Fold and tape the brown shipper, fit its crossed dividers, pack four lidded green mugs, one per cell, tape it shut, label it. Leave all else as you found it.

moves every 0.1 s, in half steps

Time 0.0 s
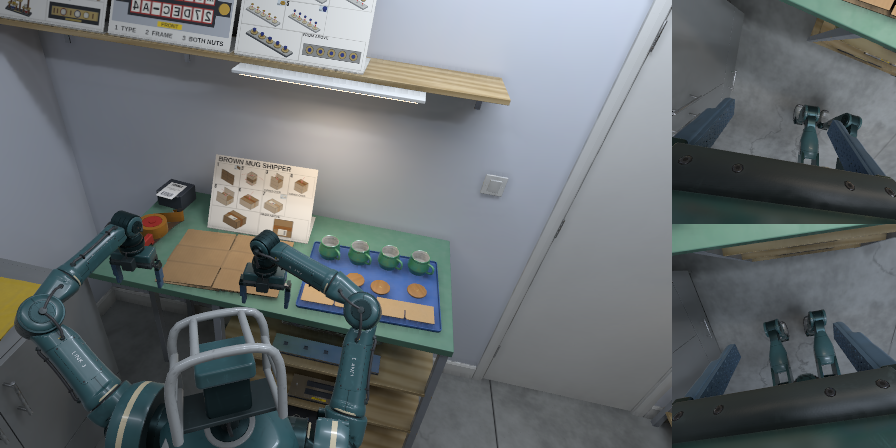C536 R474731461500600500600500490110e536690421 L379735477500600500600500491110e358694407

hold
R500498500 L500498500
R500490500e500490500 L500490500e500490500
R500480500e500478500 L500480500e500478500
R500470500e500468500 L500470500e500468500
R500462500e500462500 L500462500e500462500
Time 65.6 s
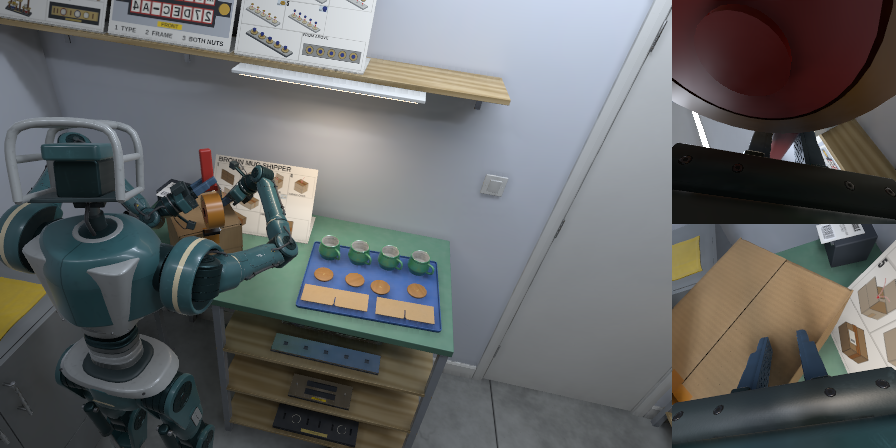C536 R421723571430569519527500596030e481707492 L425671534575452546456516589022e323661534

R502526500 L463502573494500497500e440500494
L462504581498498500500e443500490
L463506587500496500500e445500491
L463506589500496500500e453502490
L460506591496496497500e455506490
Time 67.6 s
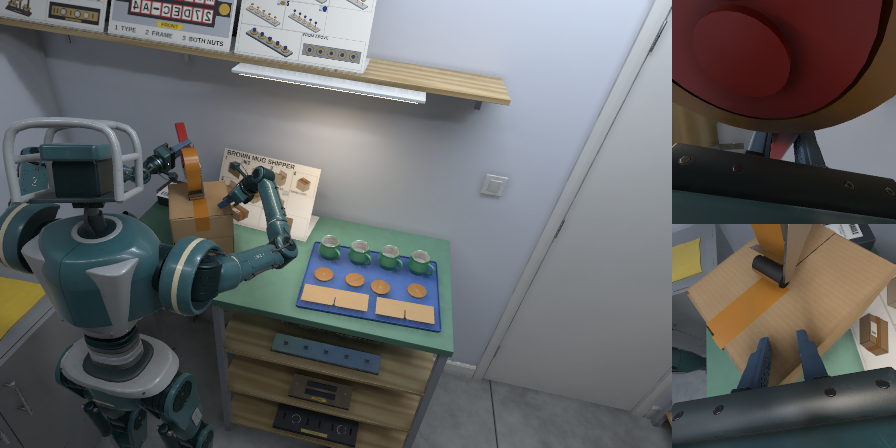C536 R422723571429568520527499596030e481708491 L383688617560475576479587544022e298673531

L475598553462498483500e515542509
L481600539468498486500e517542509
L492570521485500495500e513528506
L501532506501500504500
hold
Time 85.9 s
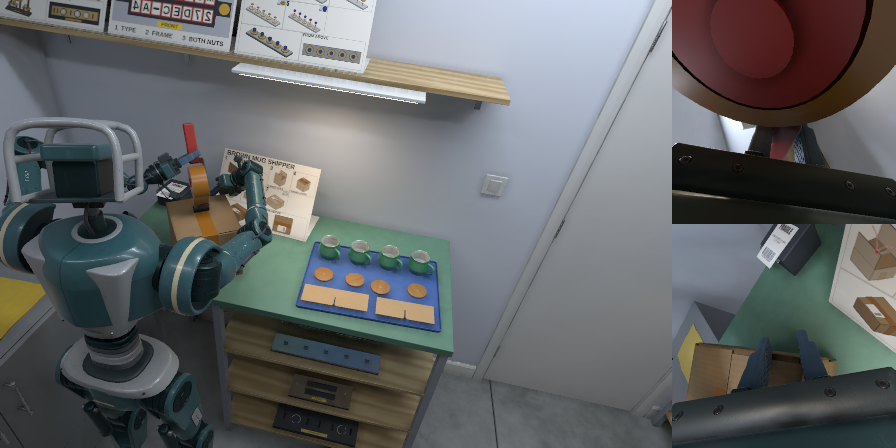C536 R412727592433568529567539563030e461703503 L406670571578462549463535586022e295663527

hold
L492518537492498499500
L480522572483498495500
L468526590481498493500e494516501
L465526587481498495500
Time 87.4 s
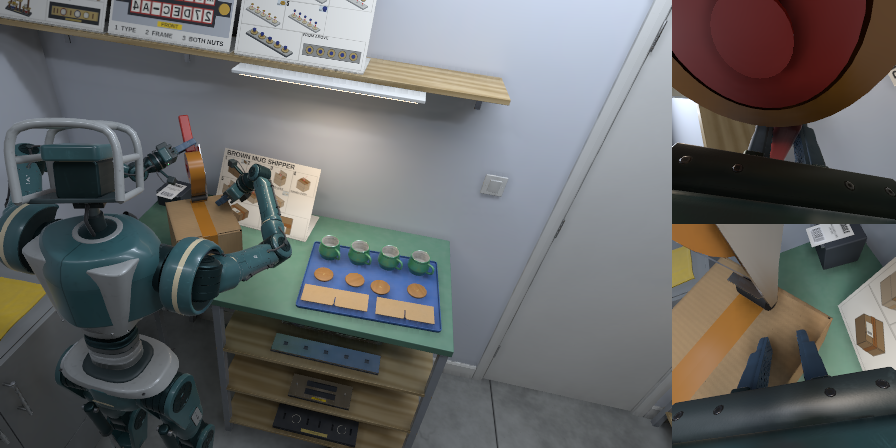C536 R420723574431569523531500595030e476710494 L394676599574468560467561572022e294669528

R500524500 L473524560483500493500e509506506
R502524502 L469528576473500489500e513512508
R502524502496500497500 L465542583464498486500e513518508
L464556583458498483500e522522514
L467572577457498480500e526530515
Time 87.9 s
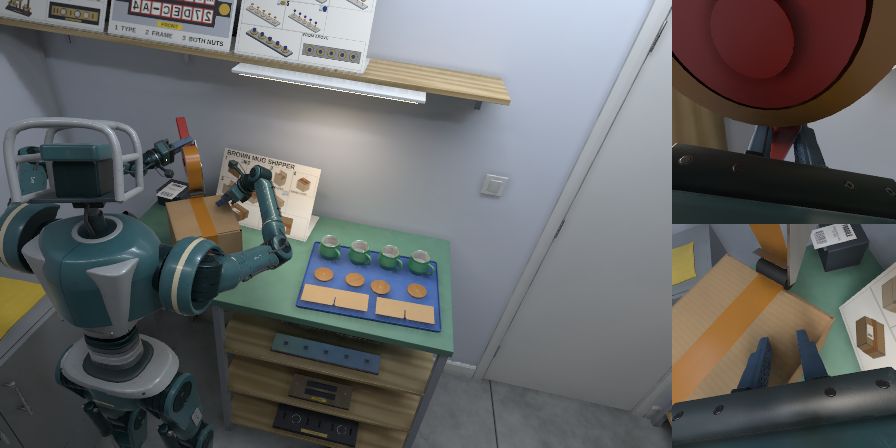C536 R420723574430568523530499595030e477710493 L386685617571477567476581554022e297673530

L470582570455498478500e530534515
L476592555453498480500e530534515
L483588540459498481500e527530511
L492558521474498487500
L496522510
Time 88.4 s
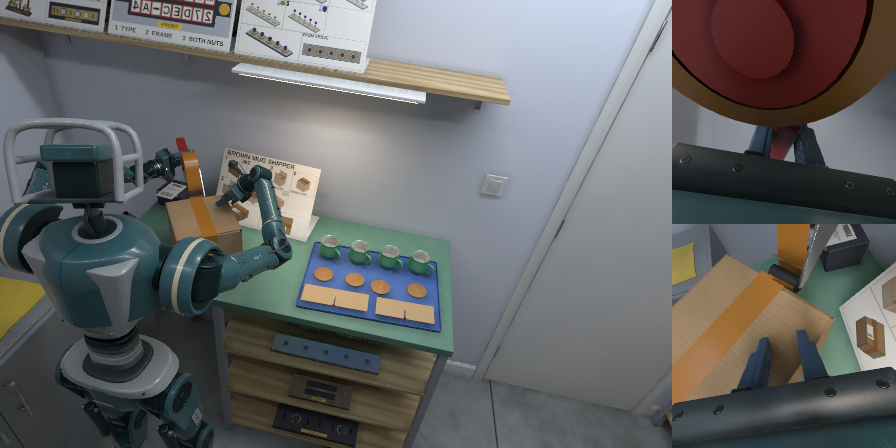C536 R420723574430568522530499595030e477710493 L380706629568489572490597524022e304681533

hold
L502500502496500499500
hold
hold
L500500500
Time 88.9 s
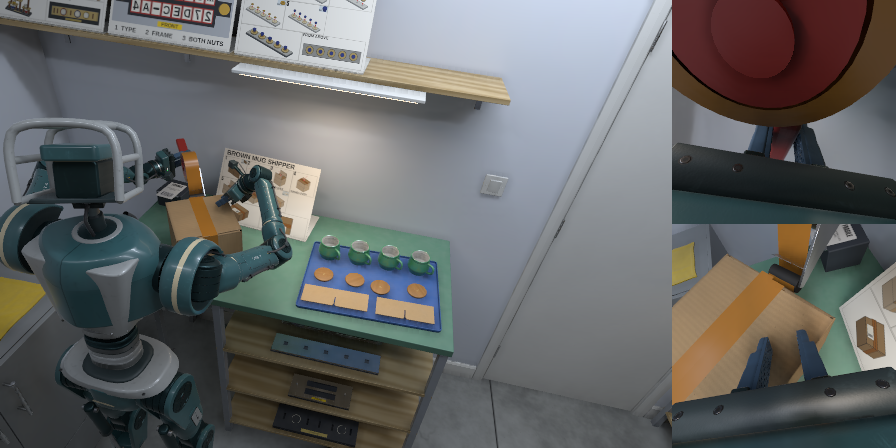C536 R420723574430568522530499595030e477710493 L380706630568490573490597522022e304681533

hold
L503500496
L510500490498502498500
L513500484
L513502484496502499500
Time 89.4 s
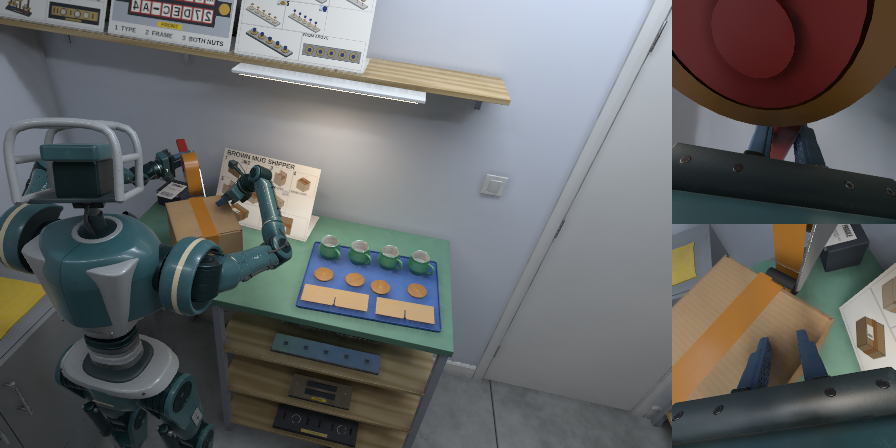C536 R419723574430568522530499595030e477710493 L381706627568490572490597523022e303681533

L513510486
L510520490
L507532493
L507538493
L507536493496502497500
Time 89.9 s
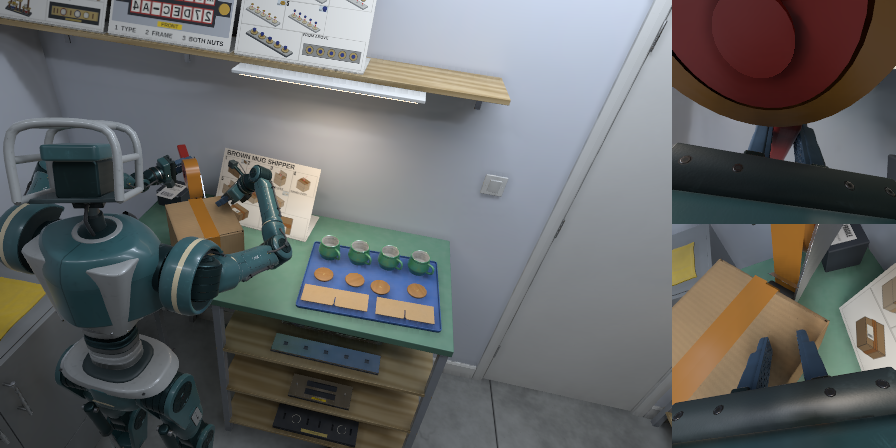C536 R419723574430568522530499595030e477710493 L382712626568490572490597523022e303683533

L510536491
L513512484506502503500
L517468472523502510500
L523436461536502514500e481476495
L526428452540504517500e481466495
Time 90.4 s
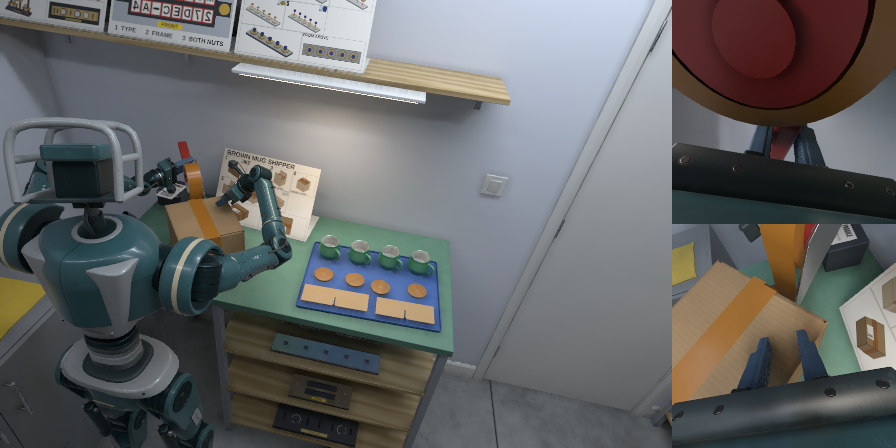C536 R420723574430568522530499595030e477710493 L385706620570481569480588543022e302684532

L527434446540504517500
L530438442540504517500
L531444438540502517500
L531450434540502517500
L528460440536502514500
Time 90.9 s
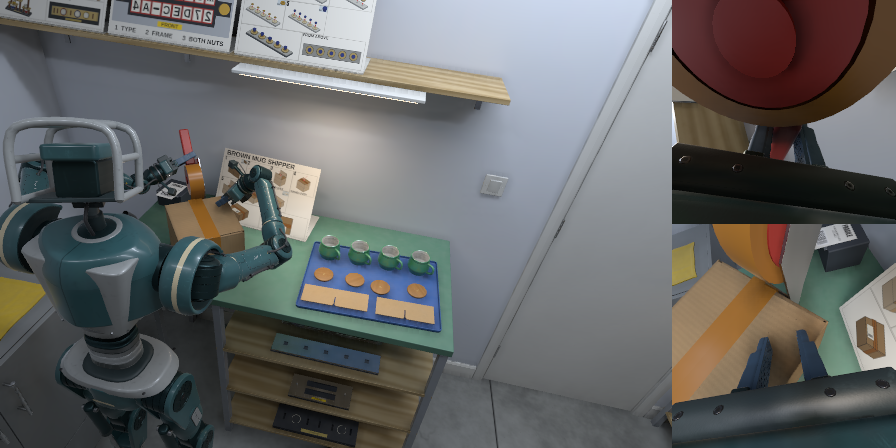C536 R420723574430568522530499595030e477710493 L391691604574468559466558574022e297678530

L527474450527504511500
L513480484513504506500
L493480531e506484501
L478466559498502498500e510478502
L478448555e508476501
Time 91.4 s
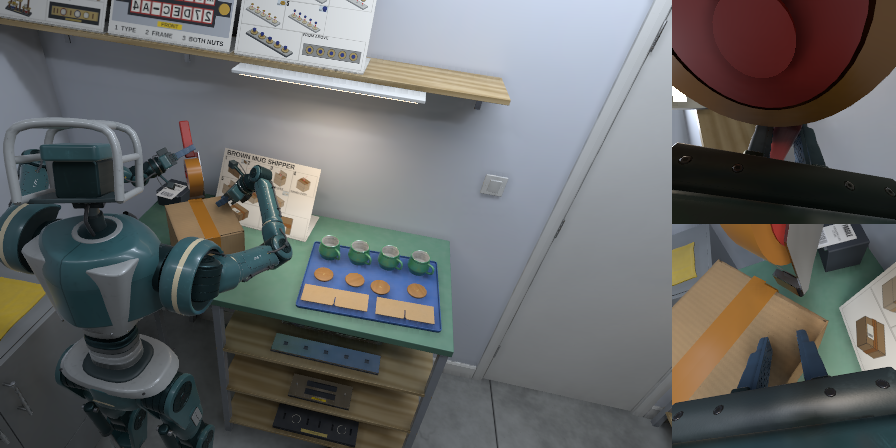C536 R420723574430568522530499595030e477710493 L391683607577466554465548581022e297674530

L486432534502498500500e499468496
L496412511504498503500e495458493
L502404500506498503500e492454488
L505402497506500501500
L502424498504500501500
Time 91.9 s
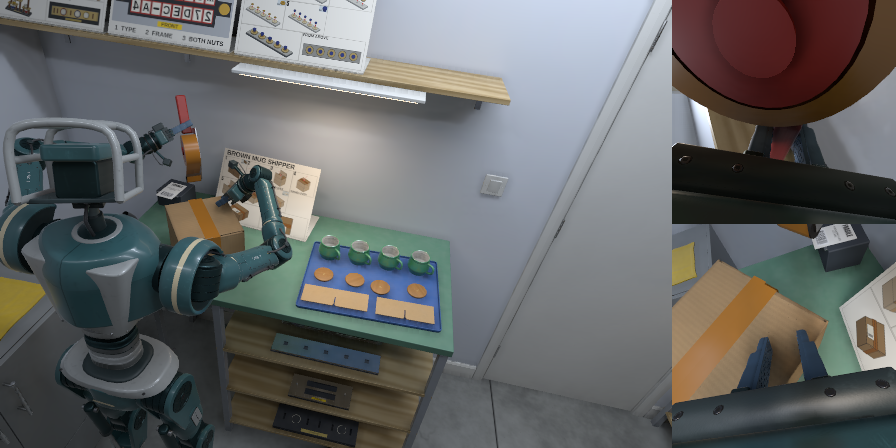C536 R420723574430568522530499595030e477710493 L390660608577464552464543583022e296664528

L502462500
hold
hold
hold
hold
L501502504
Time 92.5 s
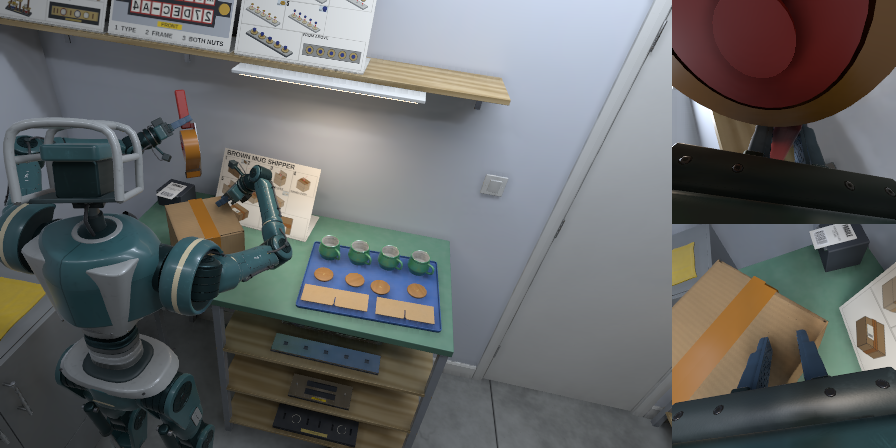C536 R420723574430568522530499595030e477710493 L390658608577464552463542583022e296663527

hold
L501502504
hold
hold
R502496502 L460494518488496478500
R506472499495504495500 L419490533475492455500
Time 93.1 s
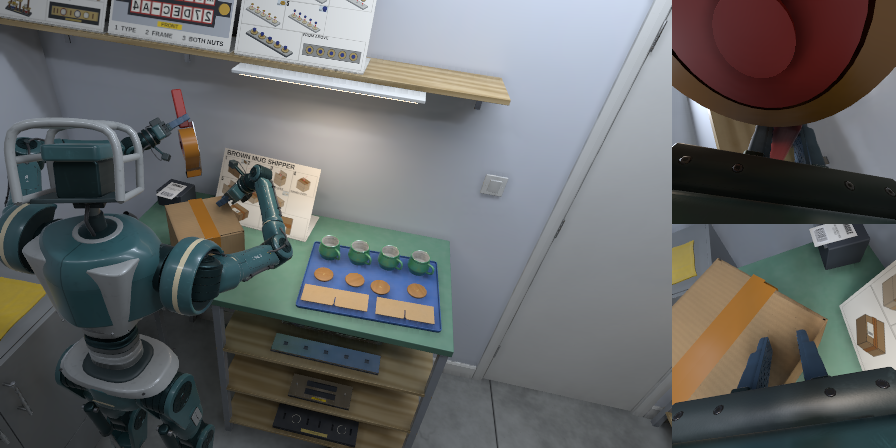C536 R420722574431569522530500595030e477710493 L385657611572460556467551579022e295664527

R525464482493518495500 L394490541471488446500e464530488
R556476459487534492500 L393486534471484446500e469522489
R583492441483546491500 L397488531471482446500e470522487
R593502433479550490500 L401492534470480448500e472516485
R593508431478552488500 L396496537468478448500e476510486
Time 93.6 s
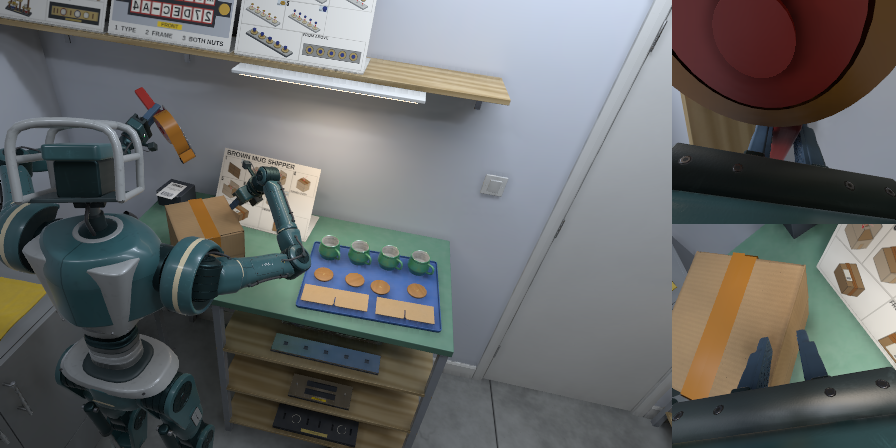C536 R438718561447578533562508578030e491709482 L357655620539449577489580559022e286671523

R593506431478554488500 L394494537468476450500e478506486
R595504429480554488500 L393498534468474452500e480504486
R596506427480552488500 L398506527467474454500e482498487
R596508427478552488500 L415532510465474454500e484498487
R596504427477554490500 L439562488465472455500e489504492
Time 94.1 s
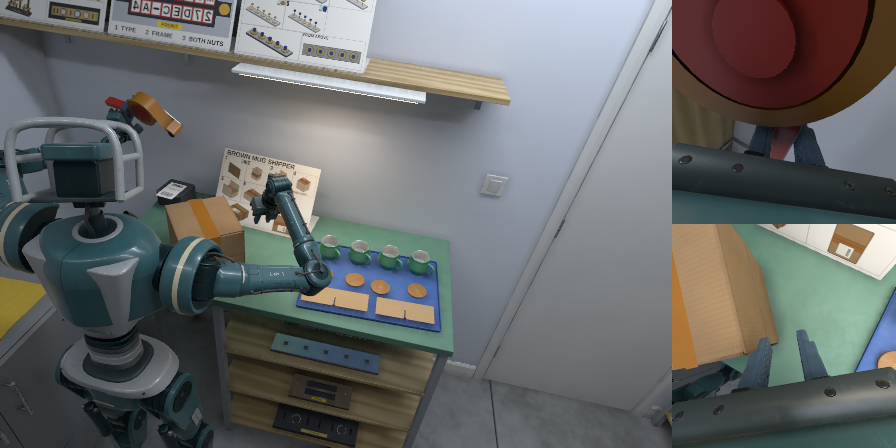C536 R463719542474589537592511538030e506706463 L331660626500466594517593533022e280671520

R596506425477554490500 L471584469462470459500e502506502
R596506425478552488500 L497592457460470461500e514508513
R596504425478552488500 L513596449460470463500e527504521
R594504425478552488500 L517596446460470463500
R583504431481546491500 L515596446457468464500
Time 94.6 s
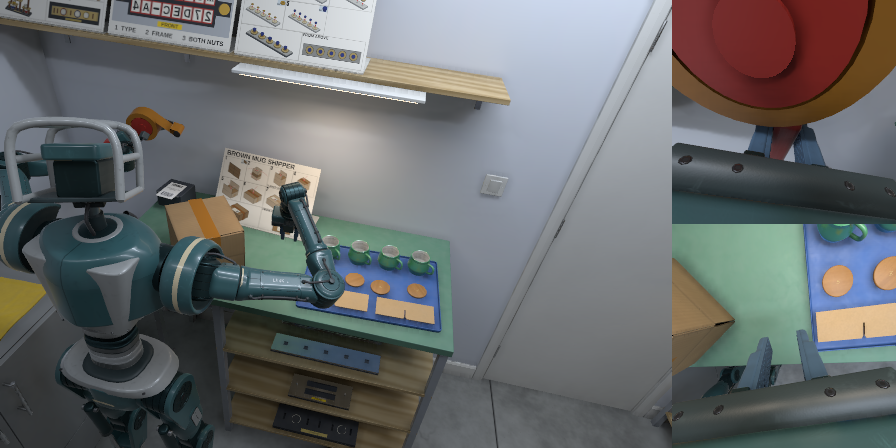C536 R488721523499597526599504489030e514698446 L330685614468507594544589508022e283673522

R566502444485538491500 L515596446455470466500
R540502468491522494500 L520596445455470468500
R514502488 L520596443454470470500e531512520
R502500498498502500500 L520596441452472470500e530516517
L520594441452474472500e526524515
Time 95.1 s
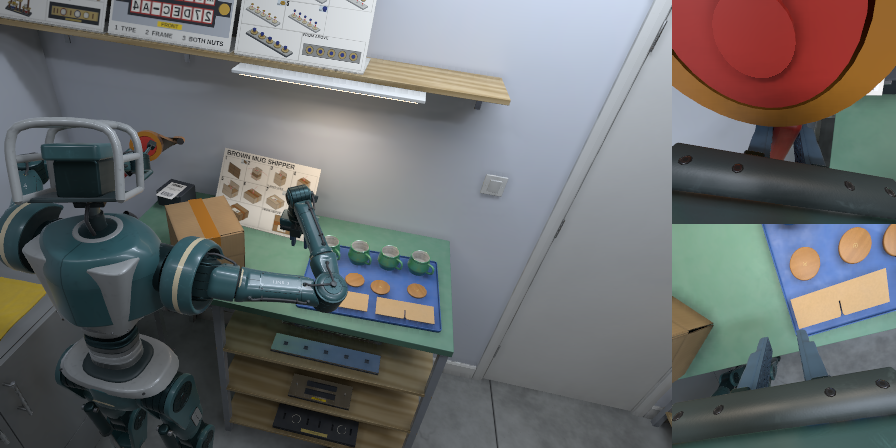C536 R495721517505598520597500475030e515695440 L335711599454555569568572488022e292677528

L521594439452474472500e524528514
L523592437450476473500e519528509
L523590437450478473500e515530507
L525590437450480473500e513536504
L523588437449480475500e512540502
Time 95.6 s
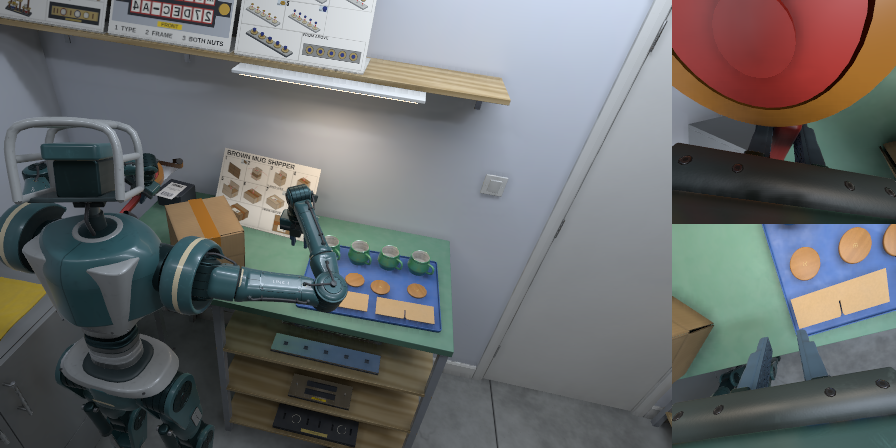C536 R495721517505598520597500475030e515695440 L341737583461589525586544476022e297686530

L525586435447482475500e514540502
L527584436447484475500e514544500
L527584440448486473500e511548496
L524586443448486473500e515552494
L520584453451488475500e519550493
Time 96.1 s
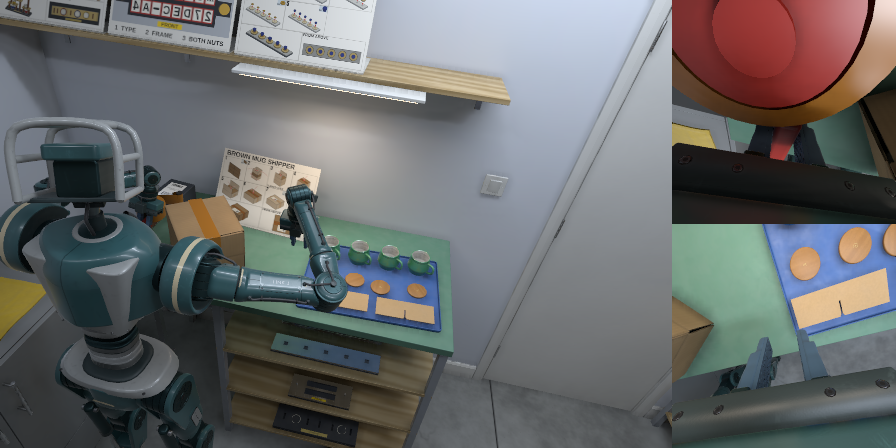C536 R495721517505598520597500475030e515695440 L347760567485595472597508475022e301698530

L513574470469492482500e519542495
L506560489487496492500e517530497
R500500498 L502542498498500498500e509518495
L500530500e505512497
L500514502e498504498
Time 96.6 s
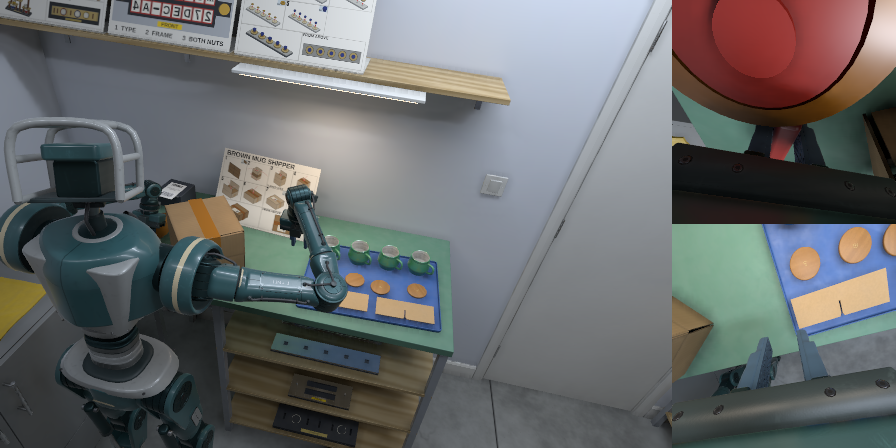C536 R495721517505598520597500475030e515695440 L349773564492592463597499477022e306706529

hold
hold
hold
R495506507506490503540 L498502498
R489512514513480506540 L498506498497498504533
R486518522521470510540
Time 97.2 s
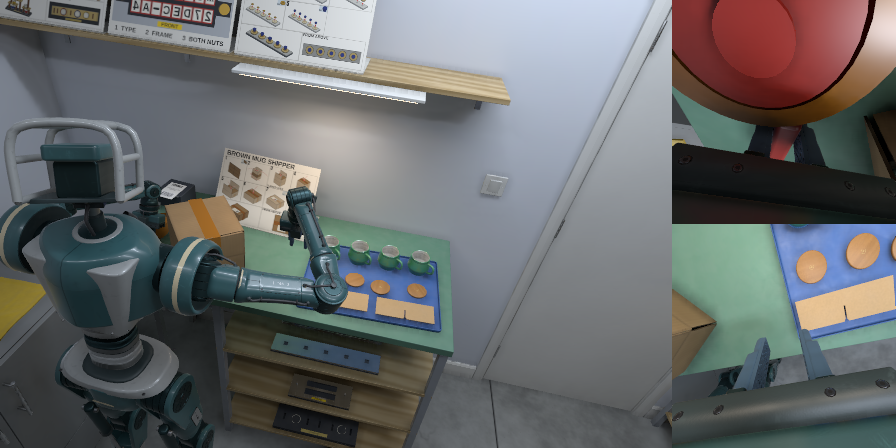C536 R494722518501597525598503482040e516695438 L349774564491593463597500477024e305706529

R481522527526462515540 L500496498498500502540
R479524529530458515540 L502460500498500500540
R479524529530458515540 L502426500500502498540
R477524529530458515540 L504410503507512485540
R475524526530458517534 L508412503513524472540
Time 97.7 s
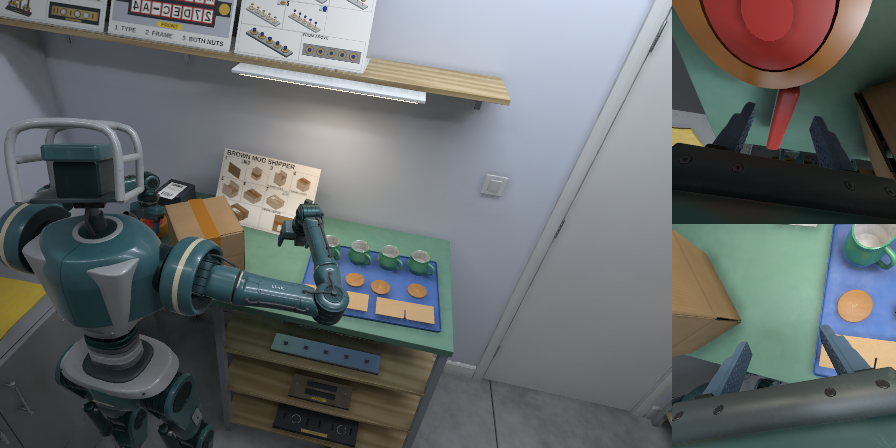C536 R488728526476587544596516521085e516695429 L349762564494593465596497473069e301702529

R477522527530458515500 L511414504518532465540
R477520527530458515500 L514414502519532463500e448466483
R476522524530456515500 L518414503519532463500
R476524522530456515500 L518414503519532463500
R478522523530458515500 L518414501519532463500
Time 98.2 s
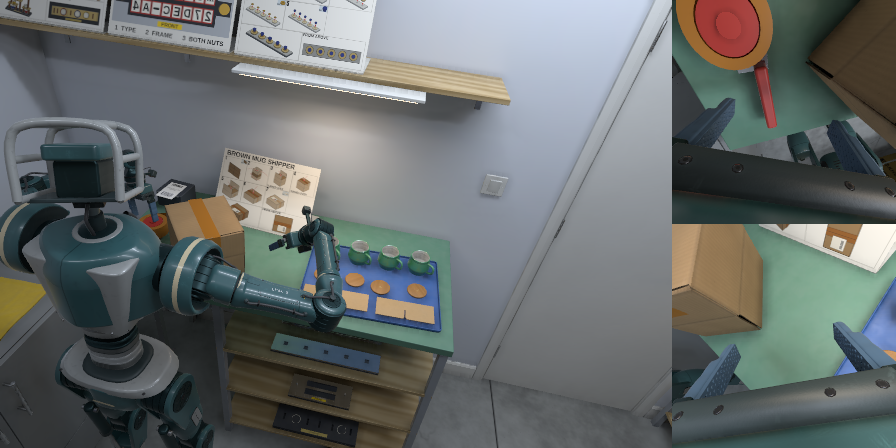C536 R482734532446568550578517561110e514702430 L353739565518596480579474444109e289694525

R478522523530458515500 L518414501519532461500
R476522520530458515500 L520412501519534463500
R476520520530458515500 L524414500519532463500
R479520519530458513500 L539420497519532463500
R481520517528462513500 L554432493519532463500
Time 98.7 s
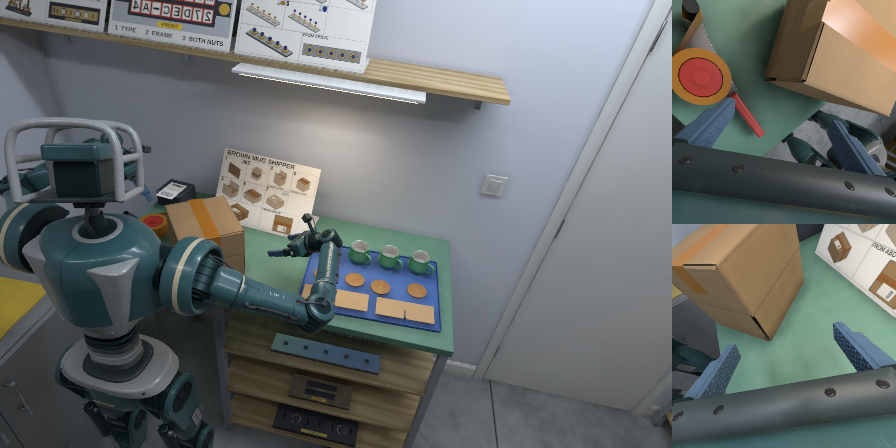C536 R476740538420546539546506588110e507717442 L360716565545588487547464419109e283691522

R488512510517476507500 L573452490519532463500
L585472488519532461500e522516512
R500500500 L590484485519532461500
R500500500500500500500 L590490483519532461500
L592494483519532463500
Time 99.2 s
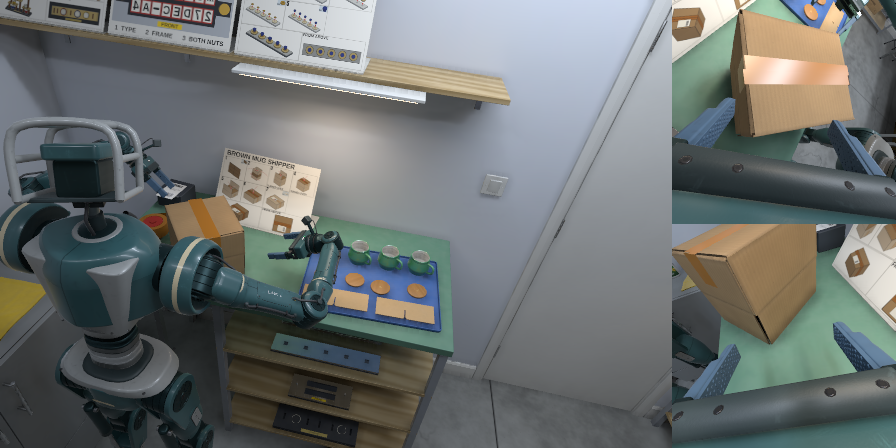C536 R475741539415541533537500593110e504720447 L381708561569570484508471405109e290697525

L590494485521532463500
L590494485521532461500
L588494483519532461500e555538511
L588494483519532463500
L580494483518528465500
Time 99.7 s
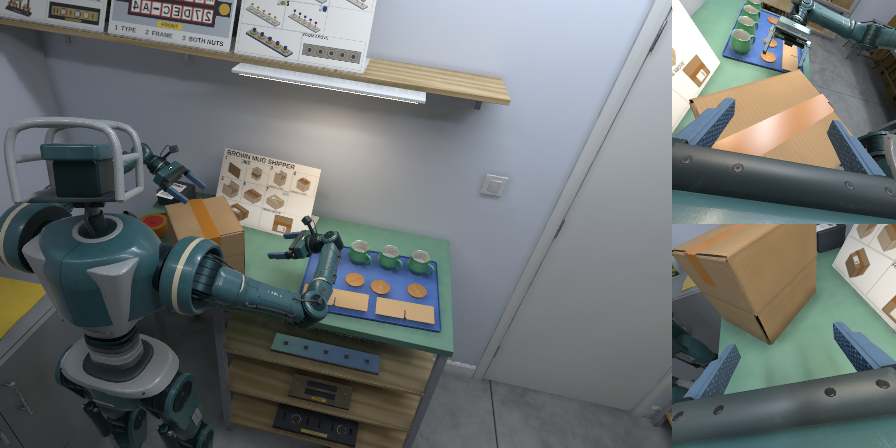C536 R475741539415541533536500593110e504720447 L405707557583547471472492405109e304707529

L551496488512518478500
L517498495
L500498500
R500500500
hold
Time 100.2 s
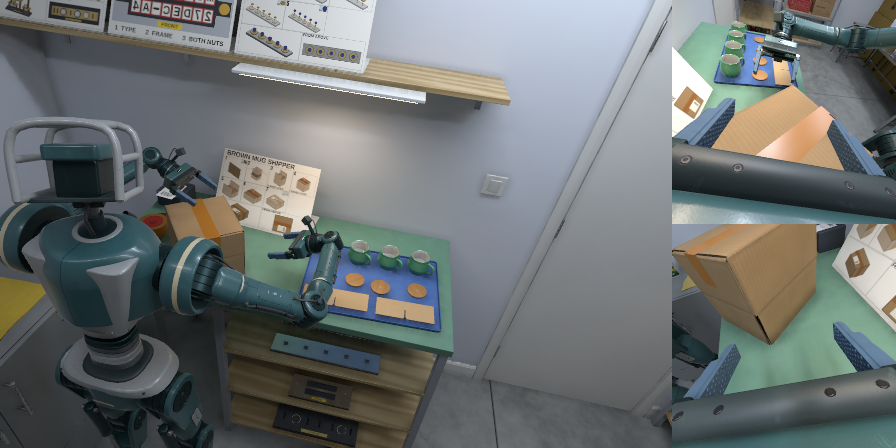C536 R475741539415541533537500593110e504720447 L412706556585541467464500407109e310710529

hold
hold
L498500498
hold
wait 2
B499499502
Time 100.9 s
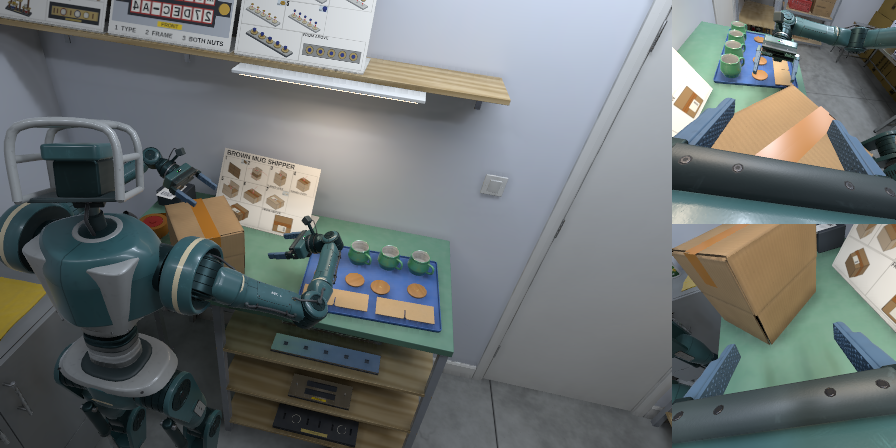C536 R475741539415541533537500593110e504720447 L412706555585541467464500407109e310710529

B498496506
B497492513
B497487520
B496483527
B494479534
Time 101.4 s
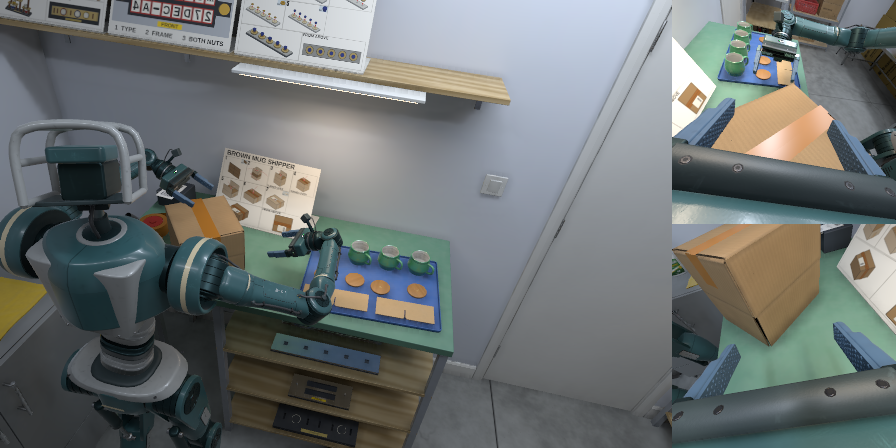C536 R473741542413541529531500595110e508720452 L409706554587541471469500405109e309710522

B493475540
L500498498 B493472545
B492469549
B491467553
B491464557
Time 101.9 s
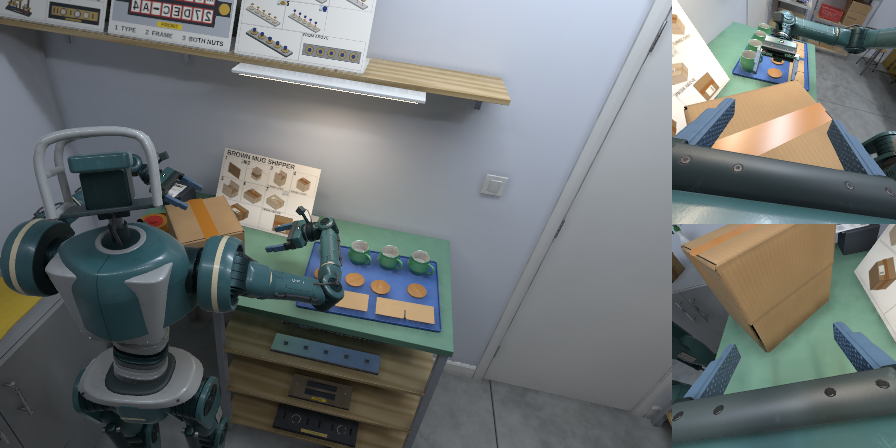C536 R468741549410541513515500599110e517720466 L402706550590541487485500401109e309710502

B491462560
B491461562
B490461563
B490461564
B490461563
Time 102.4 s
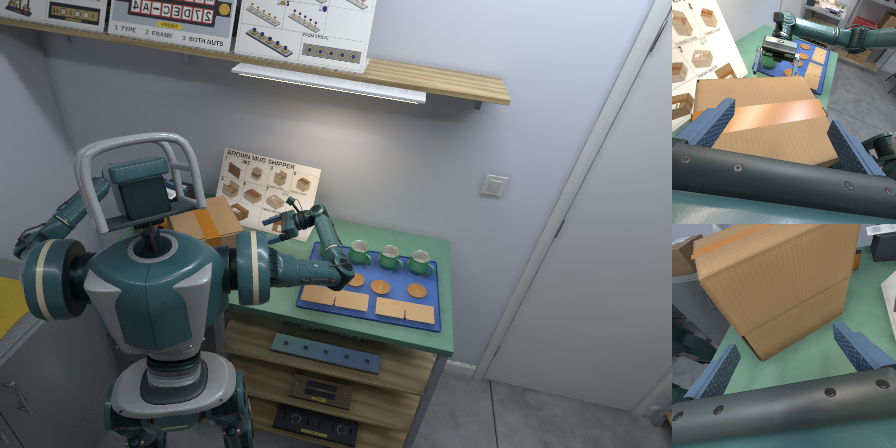C536 R458741556409541492492500600110e525720487 L394706543591541507508500400109e315710475

B491461562
B491463559
B491465556
B491467553
B492469549
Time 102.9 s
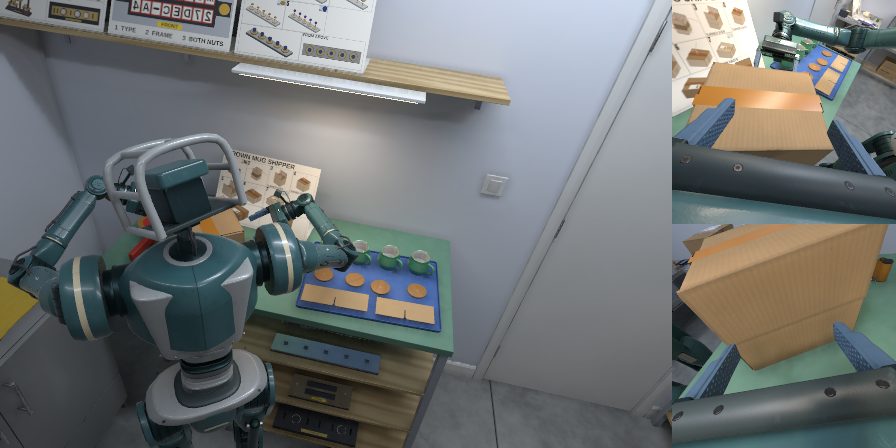C536 R448741562413541473471500596110e528720508 L389706535587541527529500404109e325710451

B493473544
B494477538
B495480532
B496484525
B497488518
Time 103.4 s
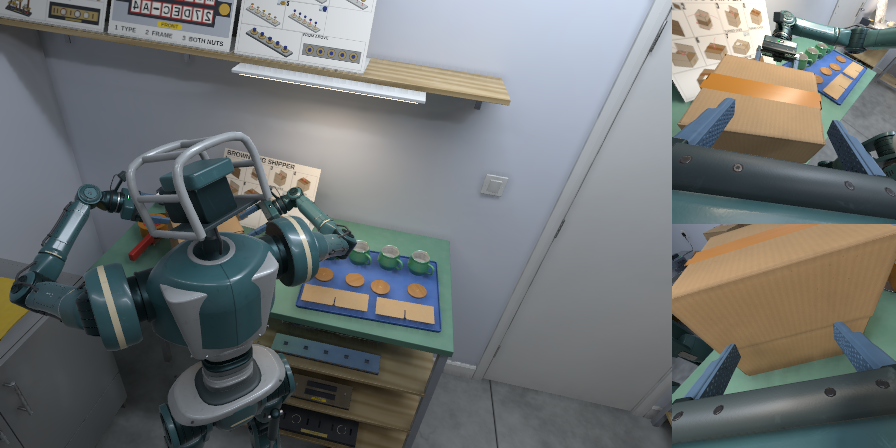C536 R442741564417541462458500591110e528720522 L386706530583541538542500409109e334710438

B498493512
hold
hold
hold
hold
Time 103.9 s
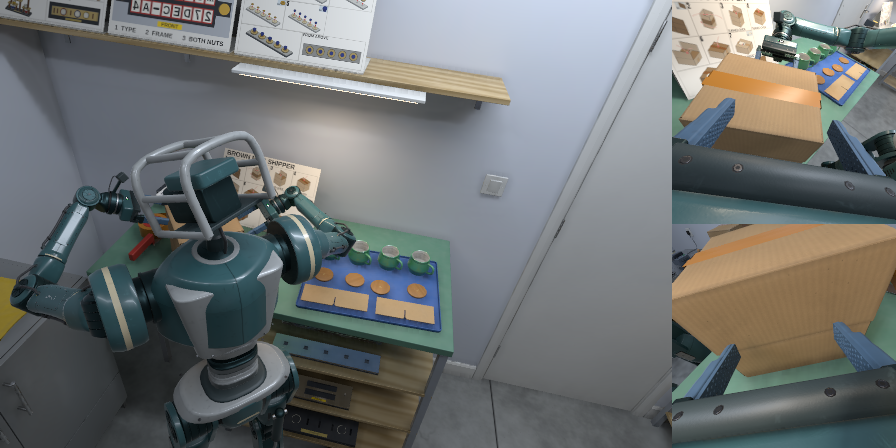C536 R440741564418541460456500590110e528720524 L385706529582541540544500410109e336710436

hold
L494546509
R498500502500498500500 L489592516
L486614520
L484612522
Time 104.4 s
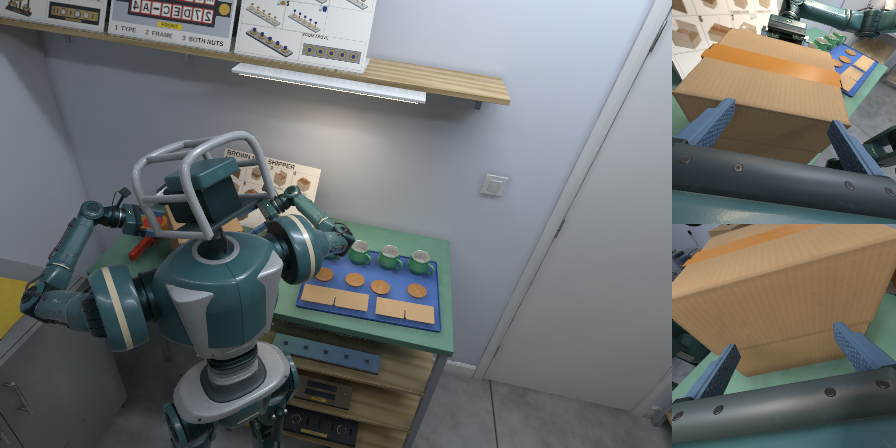C536 R440741565418541459456500590110e527720524 L383724532582541540544499410109e339716436

L486612520e525532506
L487604518502498502500
L492566513
hold
hold
